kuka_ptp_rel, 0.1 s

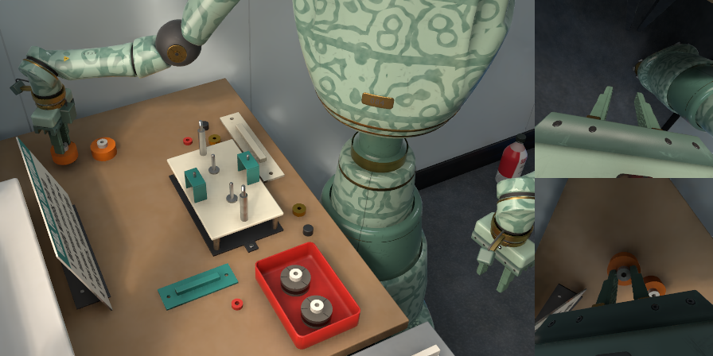R joints 18 28 68 54 144 102 -20, 216 -683 57, 1 -1 -100, -99 -15 0, 23. L joints 16 53 -60 108 62 -83 39, 273 278 39, 0 0 -100, -60 -80 0, 40. Torso joints 467. Base. Camera 1163 128 1059, -68 -23 -69, -32 95 0

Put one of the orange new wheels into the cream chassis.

R: PTP_REL {A1 -1.91, A2 -3.36, A3 -1.67, A4 7.51, A5 -1.85, A6 5.67, A7 -0.93}
R: GRIP(0.5)
L: PTP_REL {A1 0.02, A2 -0.04, A3 -0.01, A4 0.00, A5 0.01, A6 -0.07, A7 0.04}
